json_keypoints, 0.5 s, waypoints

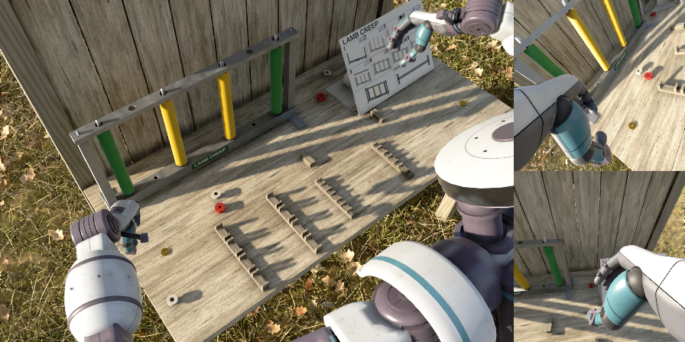R 641 -360 434, 19 43 -88, 91 -41 0, 51, tips 22 22 153, 34 93 155, 9 93 155. L 711 503 199, 1 0 -100, -84 55 -1, 24, tips 24 -27 133, 25 -89 135, 8 -54 93. Base. Camera -29 574 1326, 51 -33 -80, -58 -82 -4
{"right": {"points": [617.9, -411.0, 539.6, 608.8, -345.3, 433.6, 673.1, -374.5, 433.4], "thumb": [21.6, 22.4, 153.0], "index": [33.6, 93.4, 154.8], "middle": [8.9, 93.4, 154.8]}, "left": {"points": [709.5, 502.2, 319.1, 692.3, 514.9, 198.9, 729.3, 490.6, 199.2], "thumb": [24.2, -27.0, 133.1], "index": [24.8, -89.5, 135.3], "middle": [8.2, -53.9, 92.6]}, "base": [0.0, 0.0, 0.000]}

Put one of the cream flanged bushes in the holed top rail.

{"right": {"points": [617.7, -411.4, 539.6, 608.7, -345.8, 433.5, 672.8, -375.0, 433.4], "thumb": [21.5, 22.5, 153.0], "index": [33.6, 93.7, 154.7], "middle": [8.9, 93.7, 154.8]}, "left": {"points": [600.9, 532.7, 170.6, 585.4, 548.1, 50.6, 616.4, 516.9, 50.6], "thumb": [24.2, -28.1, 133.2], "index": [25.0, -88.6, 134.8], "middle": [8.2, -53.9, 92.5]}, "base": [-0.1, -0.1, 0.000]}
